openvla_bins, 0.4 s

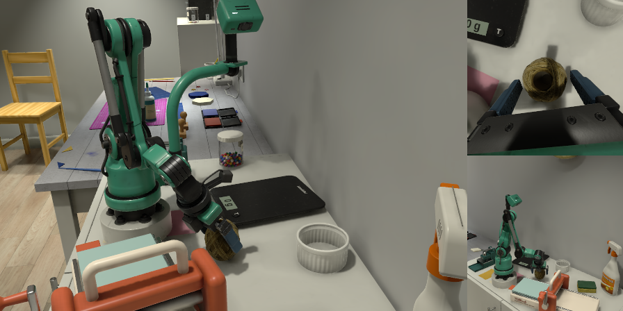R -26 148 761, 37 69 62, 68 25 -69, 76. Camera 469, -3 -93 -37

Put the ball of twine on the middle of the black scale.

128 129 129 128 129 128 255
